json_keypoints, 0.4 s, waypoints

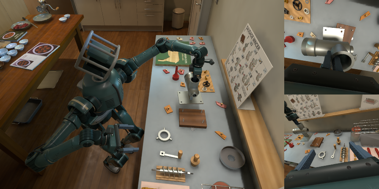R 433 -239 370, 65 64 -40, 70 -72 0, 110. L 519 344 309, -1 -1 -100, 40 -92 0, 8. Base. Camera 724 -563 1118, -39 57 -73, 85 52 -5
{"right": {"points": [354.2, -315.4, 418.6, 387.4, -192.1, 370.4, 478.1, -285.3, 370.0]}, "left": {"points": [520.7, 344.7, 428.9, 524.7, 331.4, 308.9, 513.7, 356.7, 308.9]}, "base": [0.0, 0.0, 0.000]}

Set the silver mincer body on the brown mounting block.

{"right": {"points": [352.9, -316.3, 418.8, 386.2, -193.0, 370.7, 476.8, -286.2, 370.4]}, "left": {"points": [523.5, 349.2, 413.9, 526.1, 339.3, 293.9, 518.2, 357.7, 293.9]}, "base": [0.1, 0.1, 0.000]}
